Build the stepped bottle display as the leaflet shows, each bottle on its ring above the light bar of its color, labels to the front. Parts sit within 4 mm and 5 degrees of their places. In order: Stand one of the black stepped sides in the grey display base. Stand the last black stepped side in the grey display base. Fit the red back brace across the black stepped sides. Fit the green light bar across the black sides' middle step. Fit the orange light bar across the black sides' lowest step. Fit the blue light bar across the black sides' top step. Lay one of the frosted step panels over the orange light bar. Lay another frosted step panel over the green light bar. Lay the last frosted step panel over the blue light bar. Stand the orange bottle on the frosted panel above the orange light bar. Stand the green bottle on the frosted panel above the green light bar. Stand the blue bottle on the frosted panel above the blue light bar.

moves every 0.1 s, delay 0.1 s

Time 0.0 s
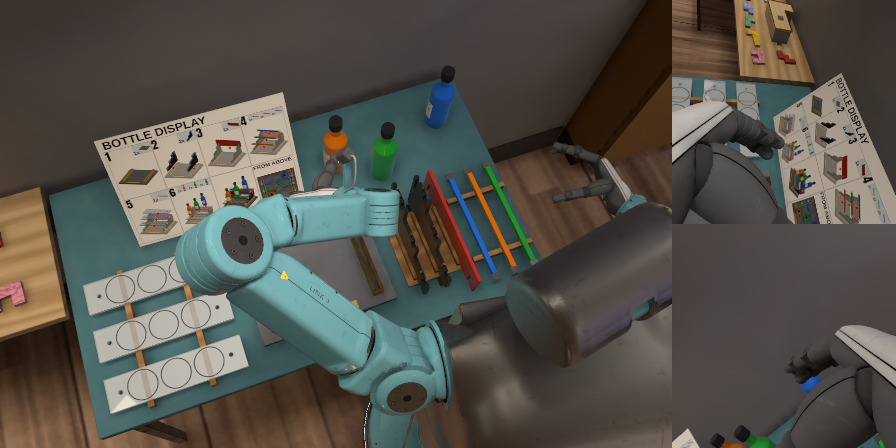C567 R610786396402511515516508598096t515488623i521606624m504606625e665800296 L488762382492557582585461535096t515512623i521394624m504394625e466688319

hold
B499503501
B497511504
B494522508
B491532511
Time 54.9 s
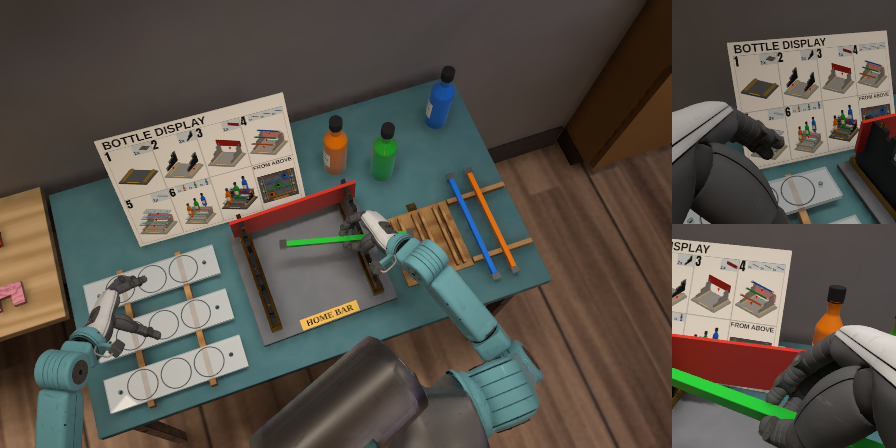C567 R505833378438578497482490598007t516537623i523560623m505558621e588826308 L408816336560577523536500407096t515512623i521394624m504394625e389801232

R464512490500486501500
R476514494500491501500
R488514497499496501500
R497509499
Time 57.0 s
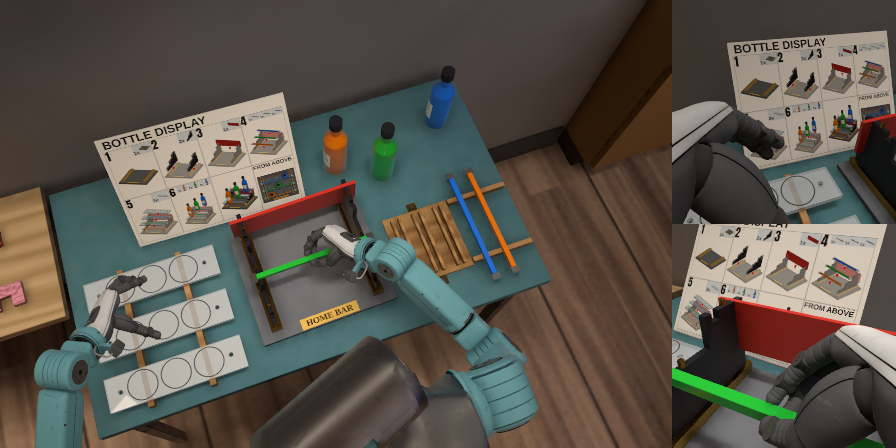C567 R489846373441578480460493591007t516537623i523560623m505558621e581826313 L408816336560577523536500407096t515512623i521394624m504394625e389801232

R500506500
R500506500
R500506500
R500504500
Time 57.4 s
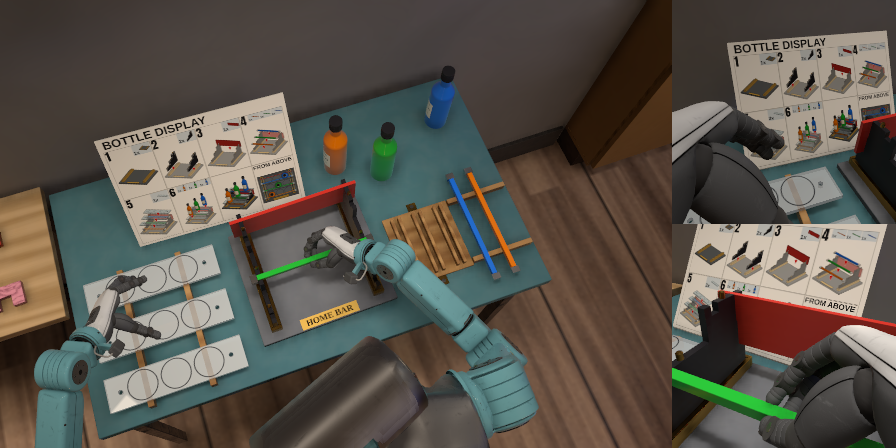C567 R489848373440578480460493591007t516537623i523560623m505558621e581827312 L408816336560577523536500407096t515512623i521394624m504394625e389801232

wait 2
Rt500505498i500497499m500498499
Rt499500500i500499500m500499500
Rt500499500i500501500m500501500
R500500500t500499500i500502500m500502500
R502494500t500498500i500503500m500503500
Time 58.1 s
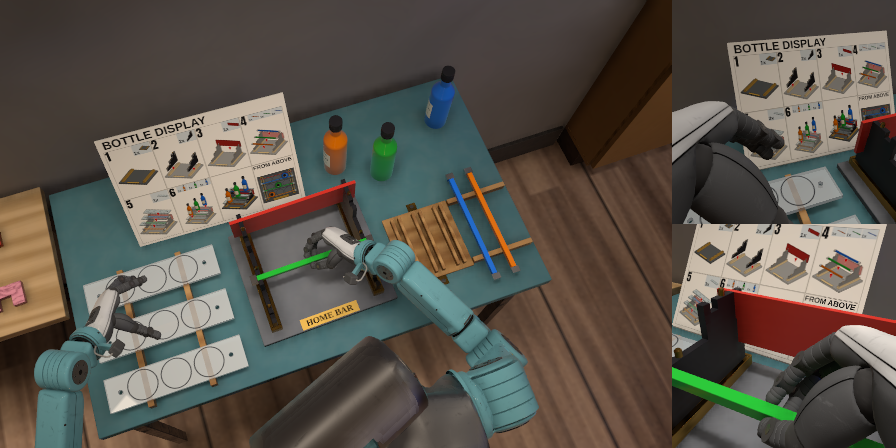C567 R489849373440578480460493591010t516535623i523561624m505559621e581827312 L408816336560577523536500407096t515512623i521394624m504394625e389801232

R505485501i500502500m500502500
R510475503500501500500i500501500
R516471505500504500500t500495501i499501501m500502502
R530480508501511500500t499494501i499502501m500503503
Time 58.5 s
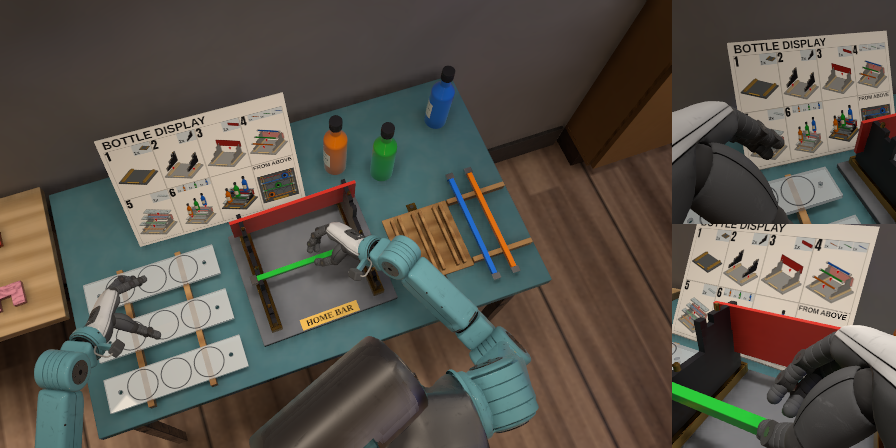C567 R492842373440578481461493592014t516534623i523563624m505562621e583826314 L408816336560577523536500407096t515512623i521394624m504394625e389801232

R543492509501518499500t499494501i499503501m500504503
R551499510501522499500i499503501m500503502
R553502511501523499500m500503502
R552505511501524499500
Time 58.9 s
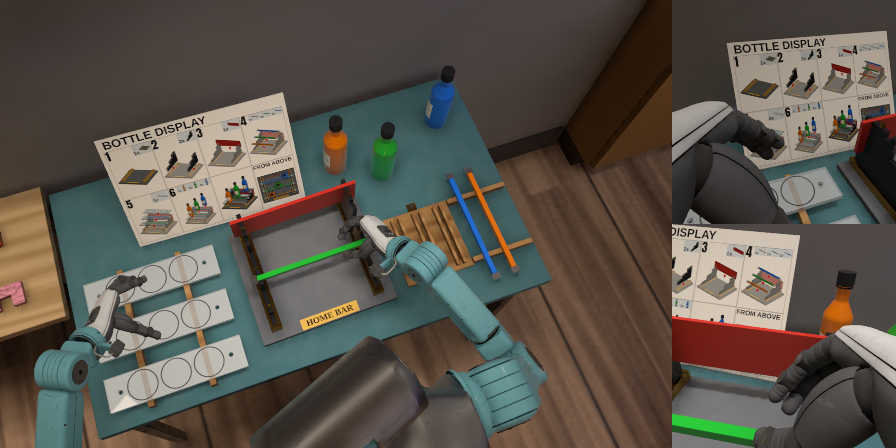C567 R513838379438579501491492599024t515527624i521567625m505566625e592826303 L408816336560577523536500407096t515512623i521394624m504394625e389801232

R552507511501524498500t500499500
R552508511501524498500
R552508511501524498500
R551510512501524498500
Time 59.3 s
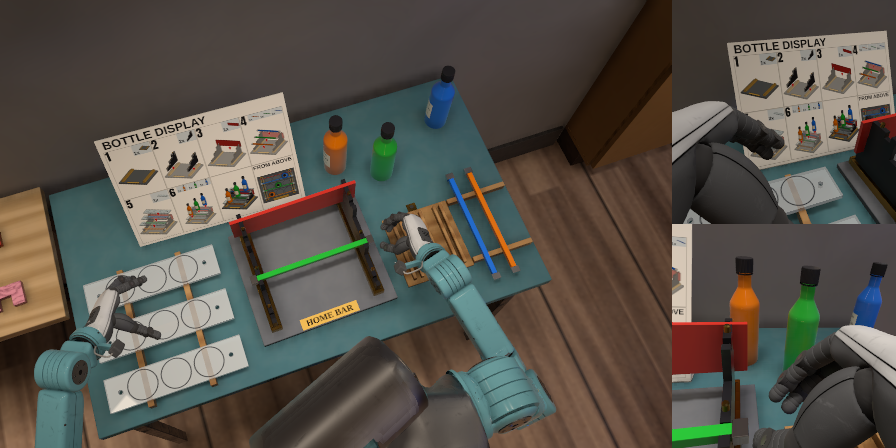C567 R532840384443579520521490597025t515527624i521567625m505567626e593827293 L408816336560577523536500407096t515512623i521394624m504394625e389801232

R550511512501524499500
R549511511501523499500
R548511510500522498500
R547511511500522498500
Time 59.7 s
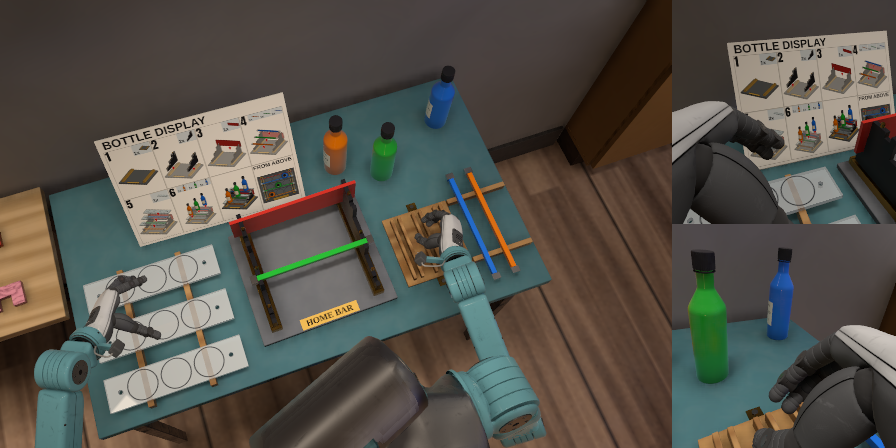C567 R554845390454580539552489585025t515527624i521567625m505567626e589829284 L408816336560577523536500407096t515512623i521394624m504394625e389801232

R545512511501522499500e486504499
R542512510501520499500e497501503
R541511510501519498500e498501506
R539511510501519498500e495502508
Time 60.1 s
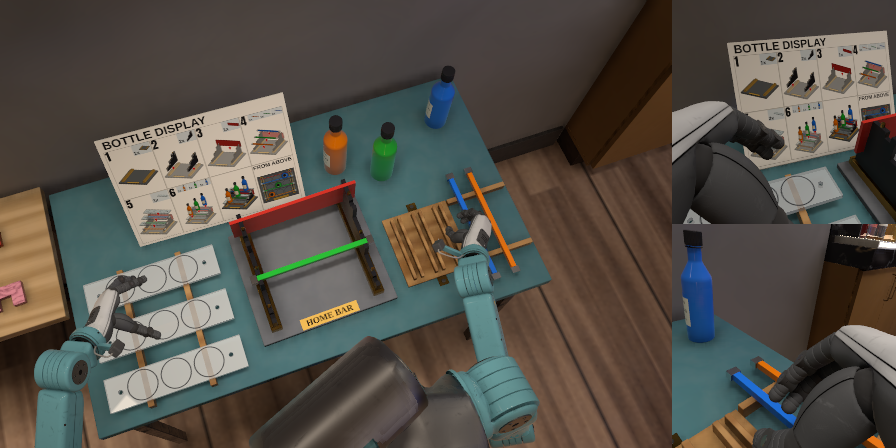C567 R573849395469580551574487566025t515527624i521567625m505567626e585830283 L408816336560577523536500407096t515512623i521394624m504394625e389801232

R538512509501519499500e499501511
R536511509501517499500e498501512
R534510509500516499500e493501513
R527508507500513499500e491501512
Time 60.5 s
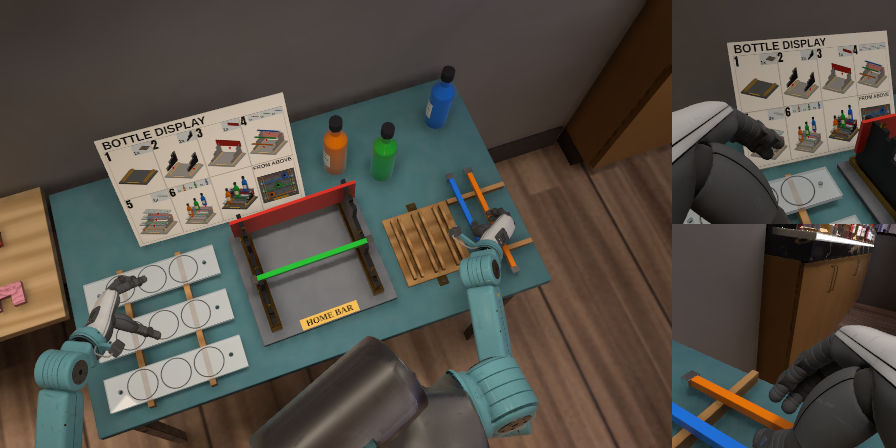C567 R590854400484580558589485544025t515527624i521567625m505567626e584831287 L408816336560577523536500407096t515512623i521394624m504394625e389801232

R519506505500509499500e493501509
R510504502500505499500e496501505
hold
hold
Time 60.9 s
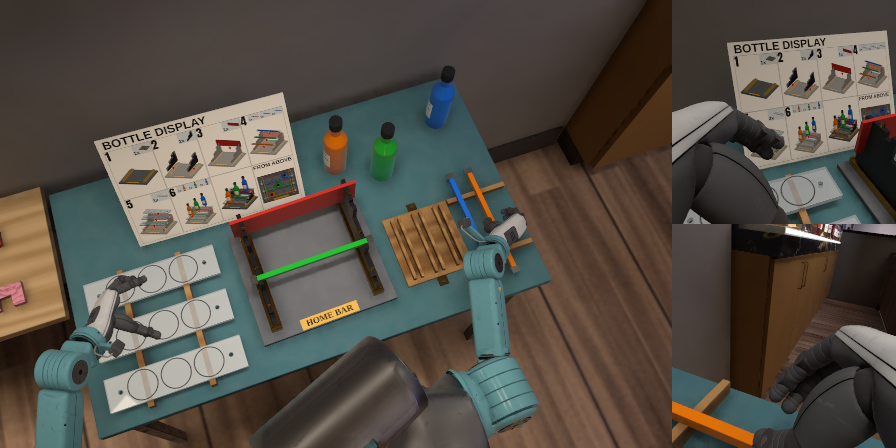C567 R597856401492580559593484533025t515527624i521567625m505567626e581831291 L408816336560577523536500407096t515512623i521394624m504394625e389801232

hold
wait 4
R499506503
R499513505
R499520507
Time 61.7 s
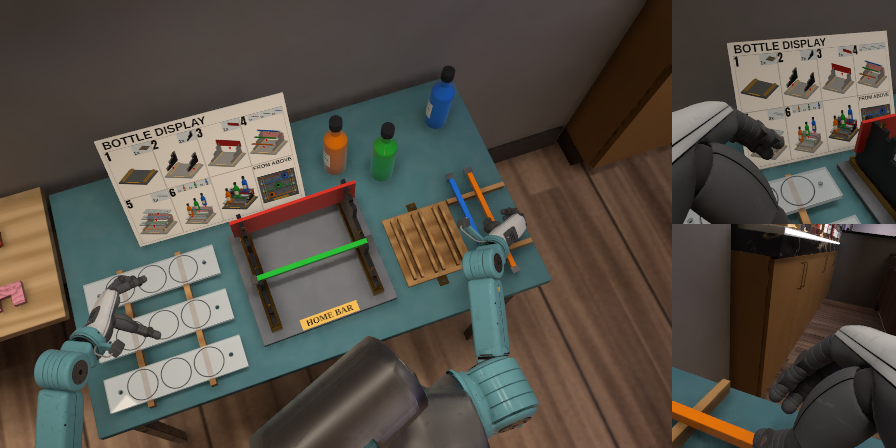C567 R597857402492580559593484534025t515527624i521567625m505567626e581831292 L408816336560577523536500407096t515512623i521394624m504394625e389801232

R499523509e500500508
R499521508501500501500e502499508
R500516506e500499506
R499509503e498500504
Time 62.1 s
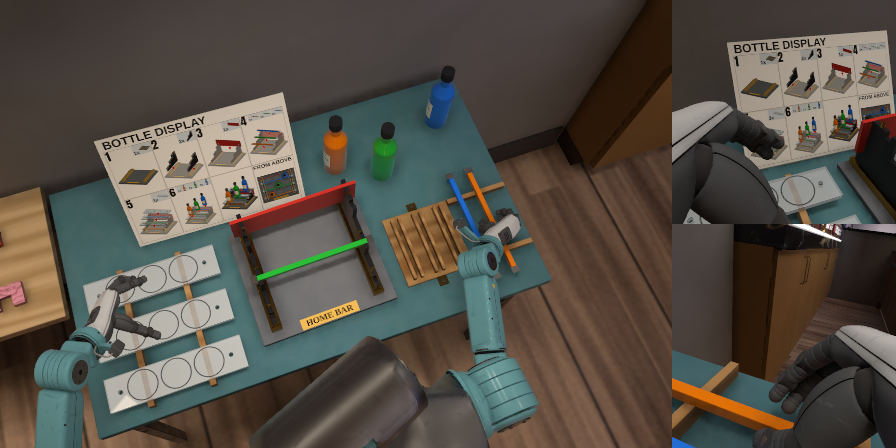C567 R596867405492580560593485533025t515527624i521567625m505567626e580831295 L408816336560577523536500407096t515512623i521394624m504394625e389800232

Re499500502
hold
R500500500
Rt500504500i500497500m499496500
Rt500507500i501493499m499494498
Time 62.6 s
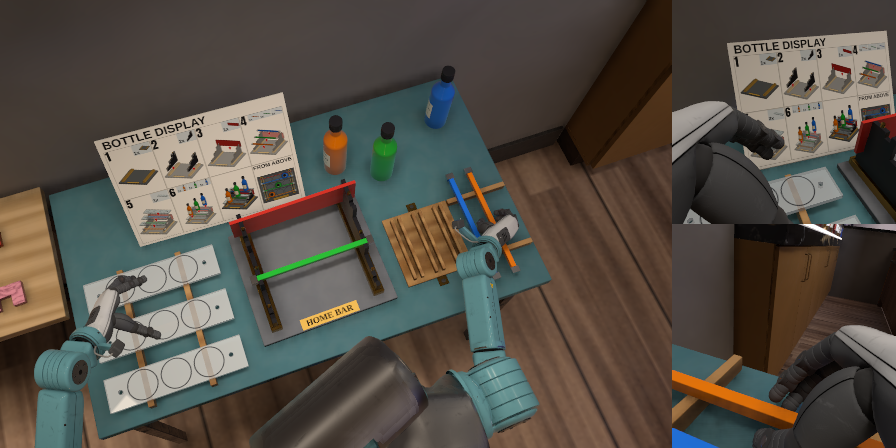C567 R596868406491580560593485533025t515527624i521567625m505567626e580831295 L408816336560577523536500407096t515512623i521394624m504394625e389800232

Rt501510498i501493498m500494497
Rt501511497i500493498m500494497
Rt502511497i500494498m501494497
Rt501510497i499494498m500494497
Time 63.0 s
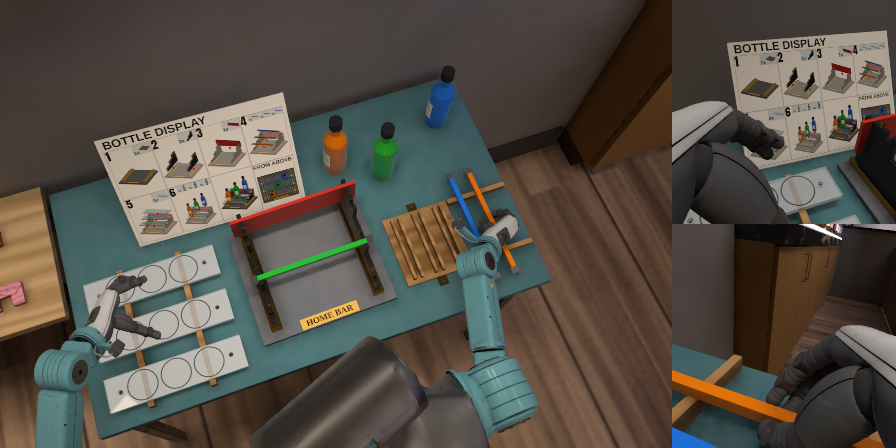C567 R596868406491580560593485533009t516536623i522560624m504560623e580831295 L408816336560577523536500407096t515512623i521394624m504394625e389801232

Rt501511497m500494497
Rt500511496m500494497
Ri500494498
Rt500511496
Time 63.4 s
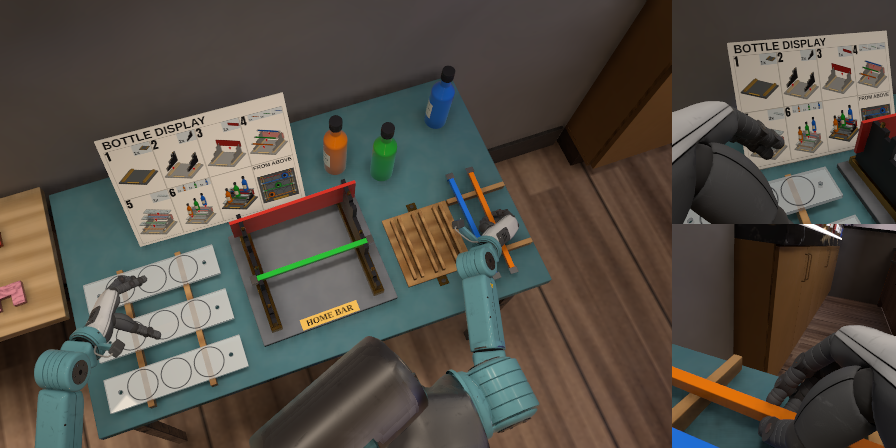C567 R596868406491580560593485533007t516537623i521560624m504558622e580831295 L408816336560577523536500407096t515512623i521394624m504394625e389801232

hold
hold
R499492500
R498483499
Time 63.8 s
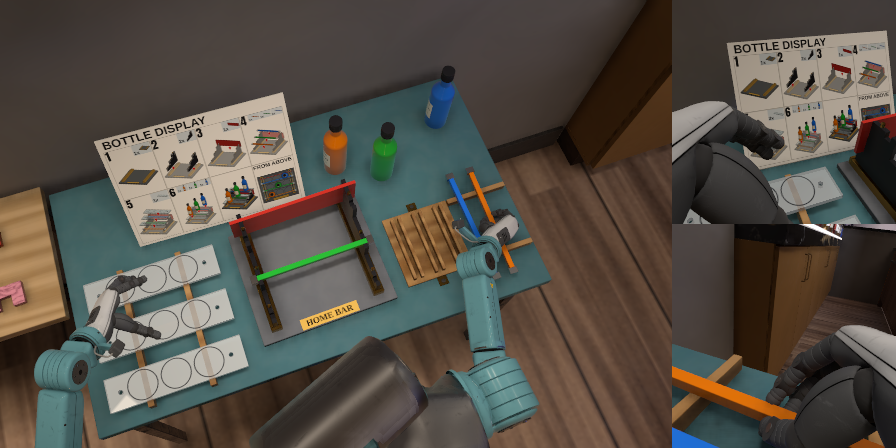C567 R596868406491580560593485533007t516536623i522559624m504558622e580831295 L408816336560577523536500407096t515512623i521394624m504394625e389801232

R492474495500496500500
R485467492499492500500
R477462488499489500500e517497488
R472460486500487501500
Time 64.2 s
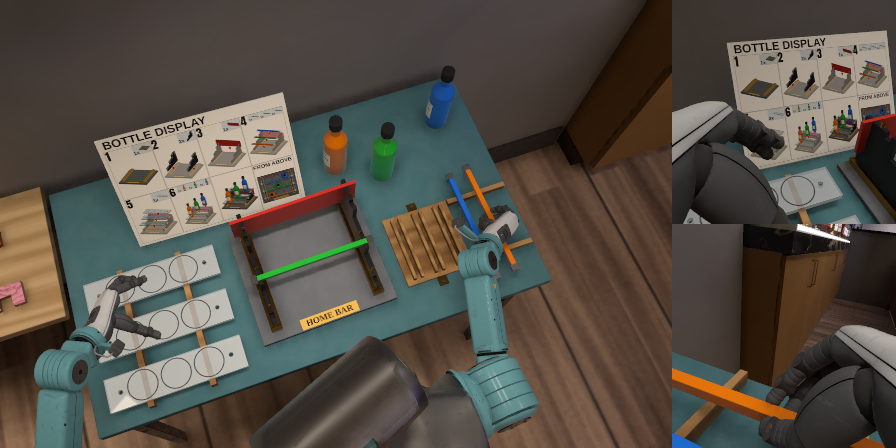C567 R593858404488580559591485538007t516536623i522559624m504558622e582831293 L408816336560577523536500407096t515512623i521394624m504394625e389801232

R469461484500485501500
R468461484500484501500
R466463484499483501500e519493497
R465465483499483501500e519492500
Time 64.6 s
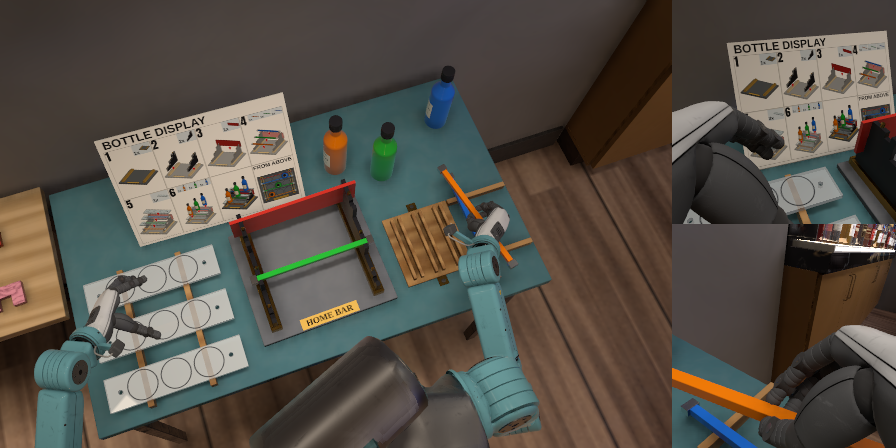C567 R580841397476580555581486556007t516536623i522559624m504558622e589829288 L408816336560577523536500407096t515512623i521394624m504394625e389801232

R463470482499482501500e516493501
R462475482500481501500e514494501
R461481481500481501500e512494502
R461486481499481501500
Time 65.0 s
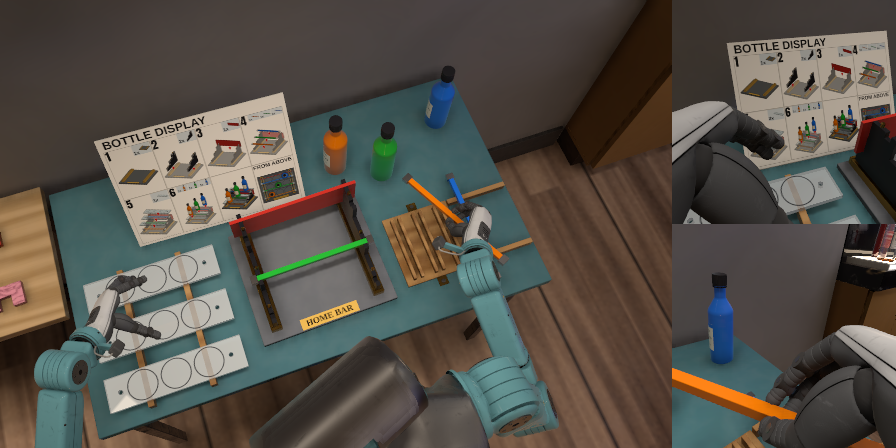C567 R561827388460580545561487578007t516536623i522559624m504558622e597826289 L408816336560577523536500407096t515512623i521394624m504394625e389801232

R461492481499481501500
R461496482499481501500
R461499482499481502500
R461500482500481502500
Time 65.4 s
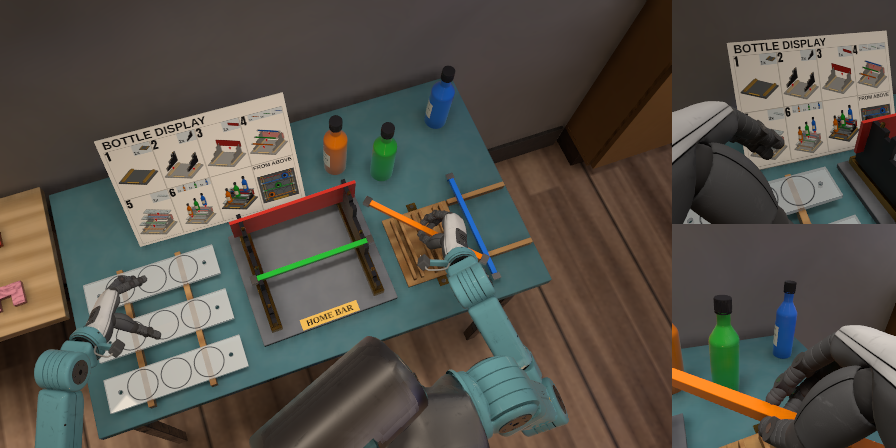C567 R547825380450580533541488590007t516536623i522559624m504558622e599825290 L408816336560577523536500407096t515512623i521394624m504394625e389801232

R461505481500481501500e505497505
R460508482499481501500e504498507
R460513482499481501500e501499506
R461517482499481501500
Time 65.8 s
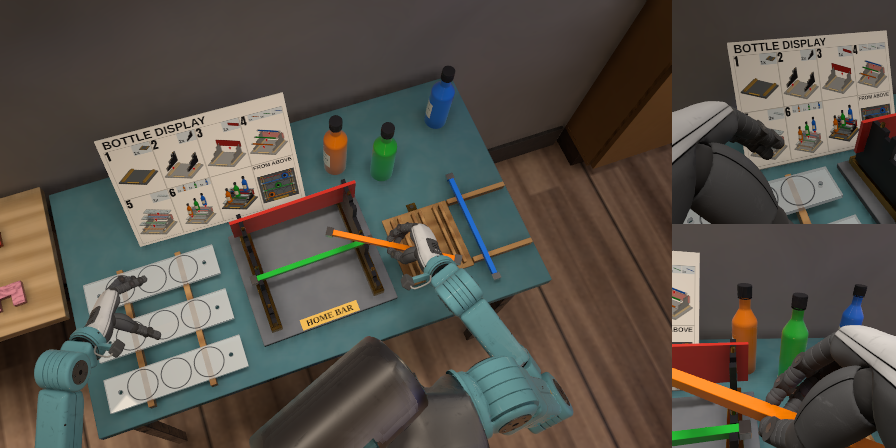C567 R529826371442579517515489598007t516536623i522559624m504558622e600824292 L408816336560577523536500407096t515512623i521394624m504394625e389801232

R461522482500482501500
R460526482500482501500
R461529482499482501500
R462530482499482501500
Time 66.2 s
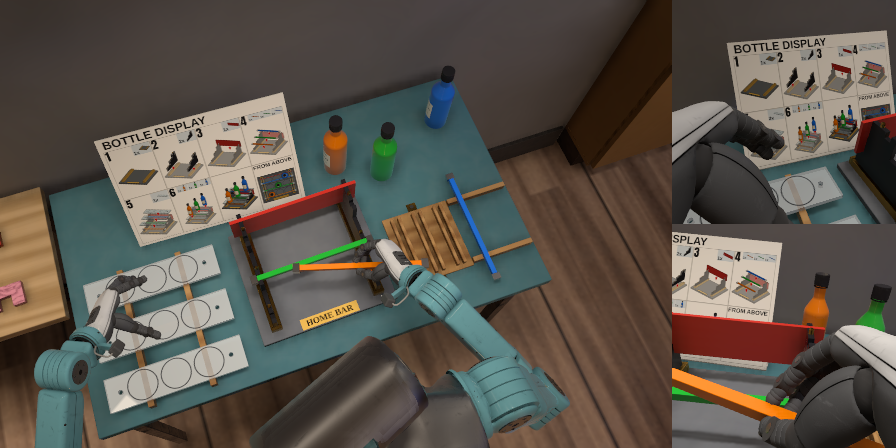C567 R510837362439579498485490598007t516536623i522559624m504558622e597825295 L408816336560577523536500407096t515512623i521394624m504394625e389801232

R465529484499483501500
R470527487499486501500
R481523492500491501500
R492518496
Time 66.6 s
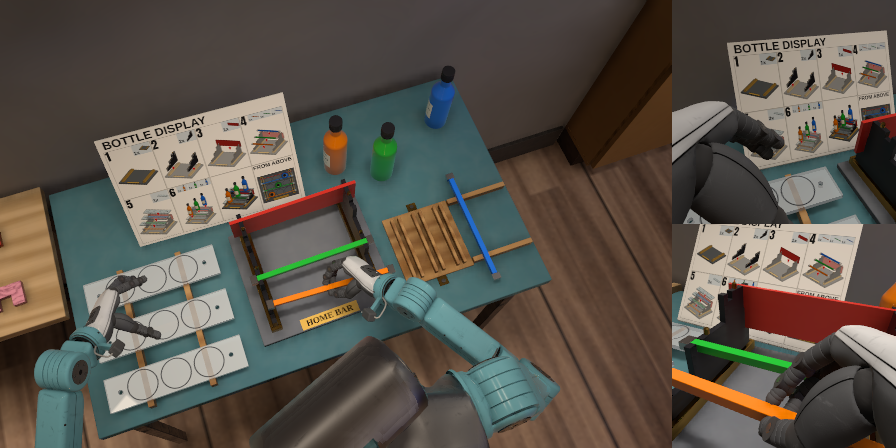C567 R496849354440578483463491592007t516536623i522559624m504558622e594826299 L408816336560577523536500407096t515512623i521394624m504394625e389801232

R498510498
R500504500500500500500
hold
hold
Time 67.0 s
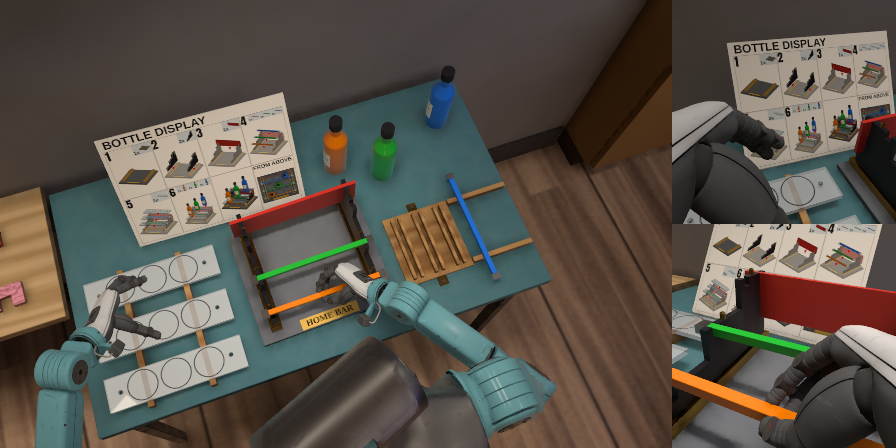C567 R495853354440578483462491592007t516536623i522559624m504558622e593826298 L408816336560577523536500407096t515512623i521394624m504394625e389801232

R500499500
R500499500499500500500
R500500500499499499500
R500500500499499499500
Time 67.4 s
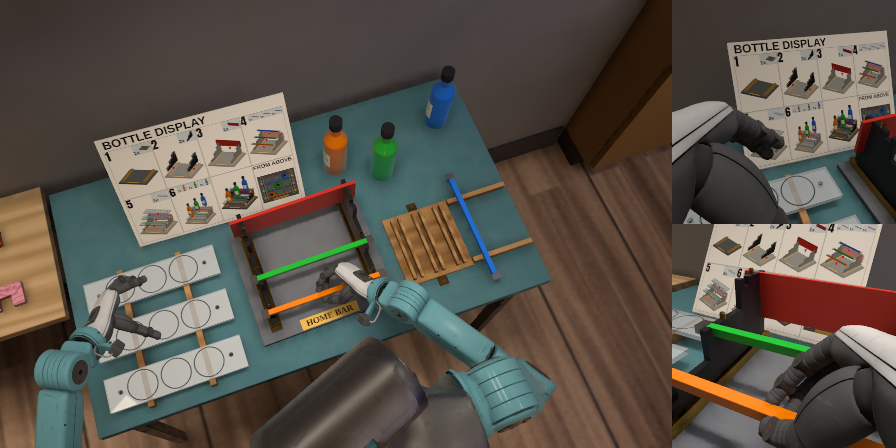C567 R495853354440578482461492592007t516536623i522559624m504558622e593826299 L408816336560577523536500407096t515512623i521394624m504394625e389801232

R500500500499500499500
R499502500
R499504500
R500506500
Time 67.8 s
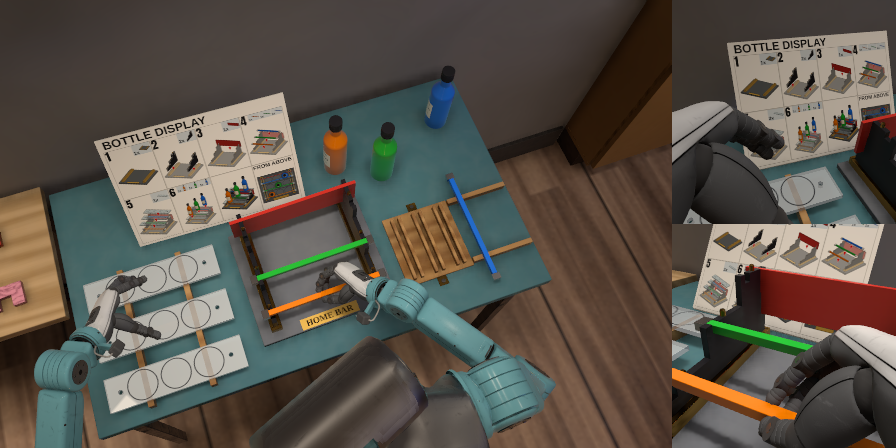C567 R495854354441578481461493592007t516536623i522559624m504558622e593826299 L408816336560577523536500407096t515512623i521394624m504394625e389801232

R501506500
R500506500
R500506500
R500506500
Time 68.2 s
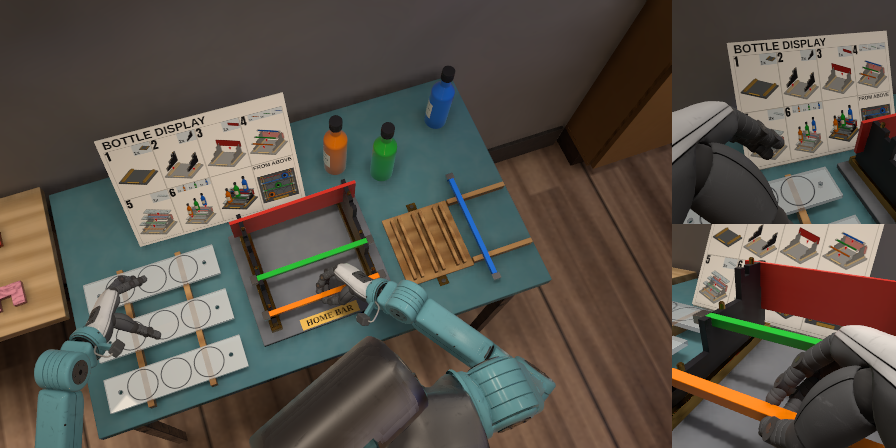C567 R495856354441578481461493592007t516536623i522559624m504558622e593826299 L408816336560577523536500407096t515512623i521394624m504394625e389801232

R500506500
R500506500
R500506500
R500497500
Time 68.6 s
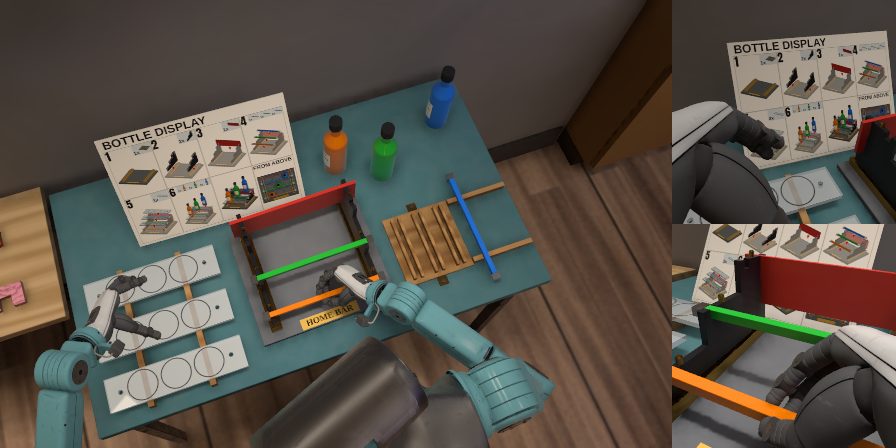C567 R495859354441578481461493592007t516536623i522559624m504558622e593827298 L408816336560577523536500407096t515512623i521394624m504394625e389801232

R500495500
hold
hold
hold
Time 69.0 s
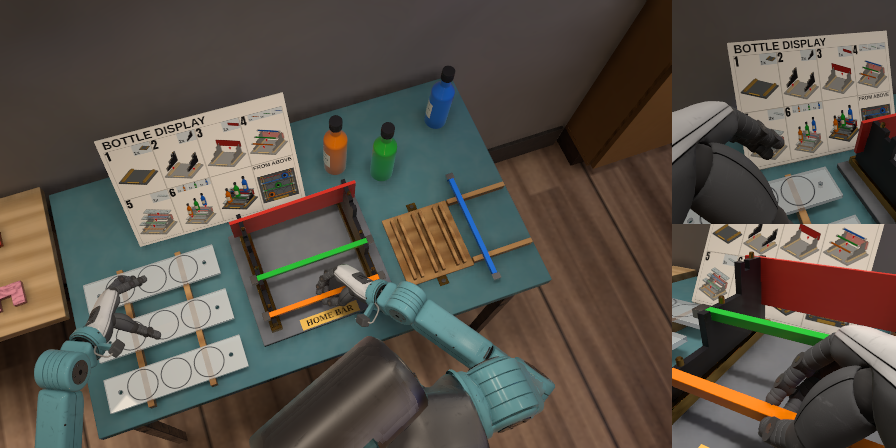C567 R495857354441578481461493592007t516536623i522559624m504558622e593827299 L408816336560577523536500407096t515512623i521394624m504394625e389801232

hold
R500497500
R500494500
R501493501
R501493500
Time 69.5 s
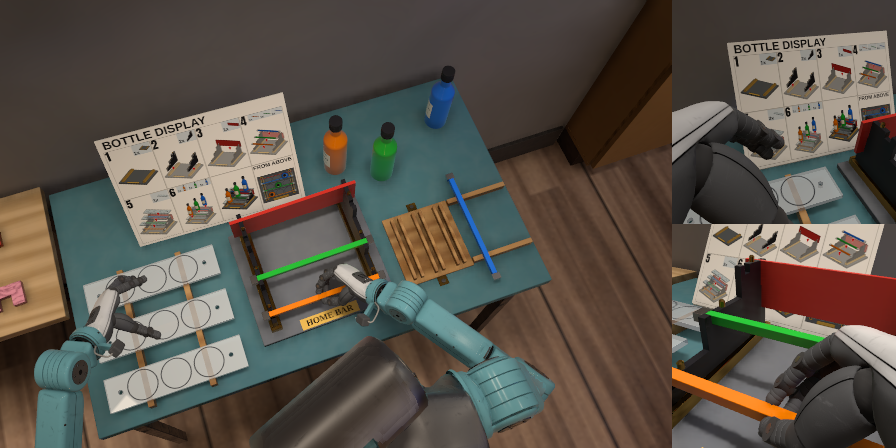C567 R495856354441578481461493592007t516536623i522559624m504558622e593827299 L408816336560577523536500407096t515512623i521394624m504394625e389801232

R500495500
hold
hold
hold
R500500500499499500500
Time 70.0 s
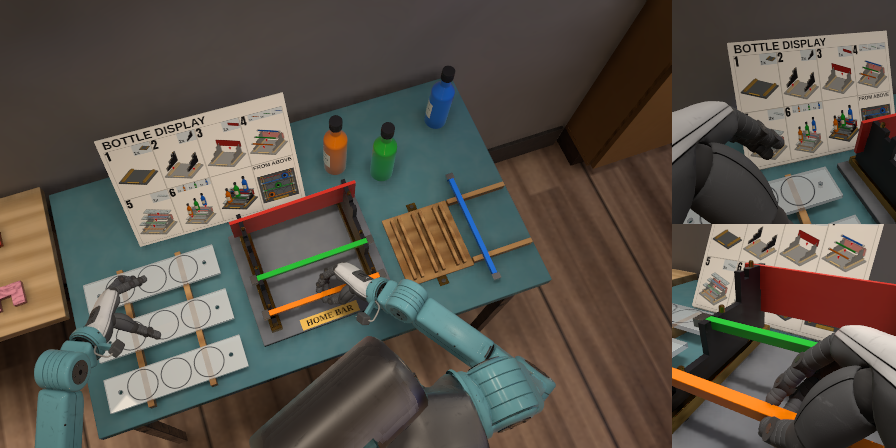C567 R495854354441578481461493592007t516536623i522559624m504558622e593826299 L408816336560577523536500407096t515512623i521394624m504394625e389801232

hold
R500500500498500499500
R499500499498500499500
R499501500
